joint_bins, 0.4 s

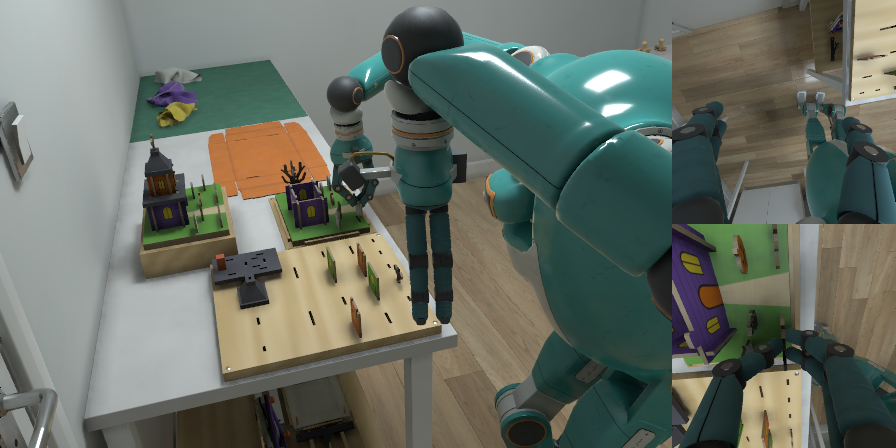R joints 70 88 -52 122 -89 85 38, 400 -319 50, -5 -1 -100, -97 -24 5, 0, tips 0 -9 145, 12 8 147, -12 8 146. L joints 91 101 -34 127 -57 107 -32, 329 308 272, 0 0 -100, 0 -100 0, 126, tips 0 75 145, 12 -74 147, -12 -74 147. Torso joints 426. Base. Camera 392 857 631, 4 -88 -48, -100 -1 -7

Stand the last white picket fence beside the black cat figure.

125 129 128 130 124 123 129 0 128 128 128 128 128 128 128 128 128 128 128 128 128 128 128 128 255 128 128 128 128 128 128 128 128 128 128 128 128 128
